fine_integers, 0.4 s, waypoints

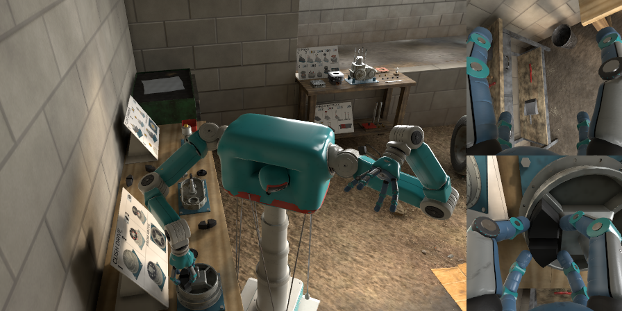R 491 -175 112, 0 0 -100, 21 98 0, 48, tips 0 -30 122, 31 0 123, 0 31 123, -30 0 123. L 319 377 499, 73 -31 -61, -47 -87 -13, 126, tips 0 73 123, 73 0 123, 0 -73 123, -73 0 123. Base. Camera 1219 385 1161, -77 -37 -52, -41 91 -3
49118,-17534,11221,-3335,-31229,-1,4757,0,-2987,12226,3072,0,12270,0,3110,12288,-3036,0,12288,31929,37723,49927,26217,-7454,13383,12610,0,7273,12312,7281,0,12308,0,-7279,12309,-7277,0,12310,0,0,0

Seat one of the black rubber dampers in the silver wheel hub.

49172,-17528,11500,-3340,-31230,-3,5101,0,-3255,12313,3149,0,12264,0,3175,12278,-3240,0,12287,31905,37722,49934,26213,-7455,13394,12610,0,7274,12311,7282,0,12307,0,-7282,12307,-7282,0,12307,0,-3,-2
